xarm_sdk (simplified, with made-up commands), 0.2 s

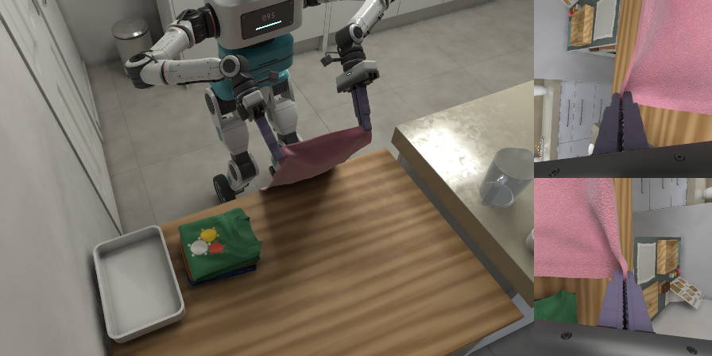R 678 -260 1125, 81 5 -58, 57 -23 79, 3. L 703 2 1124, 79 -26 -56, -61 -19 -77, 3. Base. Camera 1325 -624 1952, -56 28 -78, 48 88 -2
right.set_servo_cartesian([677.7, -259.9, 1124.8, 126.3, -12.1, 84.4])
right.set_gripper_position(18)
left.set_servo_cartesian([703.1, 2.3, 1123.9, -126.0, -18.1, -95.5])
left.set_gripper_position(18)
base.move(0.0, 0.0, 0.0)

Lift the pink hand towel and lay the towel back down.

right.set_servo_cartesian([690.9, -261.8, 1122.5, 125.3, -12.2, 84.1])
right.set_gripper_position(0)
left.set_servo_cartesian([716.4, 1.3, 1122.3, -125.1, -17.8, -95.7])
left.set_gripper_position(1)
base.move(0.2, 0.0, 0.0)
